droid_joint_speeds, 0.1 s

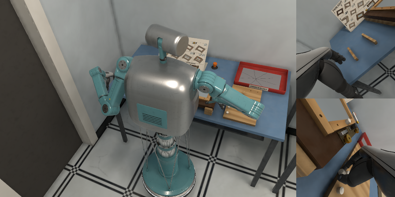R joints 12 62 -60 120 -6 -64 66, 331 -317 54, 2 -27 -96, 100 8 0, 4, tips 15 33 124, 16 60 125, 7 44 67. L joints -33 9 71 130 67 -89 -38, 151 490 195, 0 0 -100, -100 0 0, 96, tips 15 12 123, 21 -106 124, 4 -106 125. Torso joints 425. Base. Camera -910 -423 1401, 60 35 -72, 41 -91 -9

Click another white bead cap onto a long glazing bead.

[-0.12, 0.58, 0.19, 0.00, 0.45, 1.00, 0.34, 1.00, 0.000, 0.000, 0.000, 0.000, 0.000, 0.000, 0.000, 0.000, 0.000, 0.00, 0.00, 0.00, -0.01, 0.00, 0.00, 0.00, 0.00, 0.000, 0.000, 0.000, 0.000, 0.000, 0.000, 0.000, 0.000, 0.000, 0.000, 0.000, 0.000, 0.00]
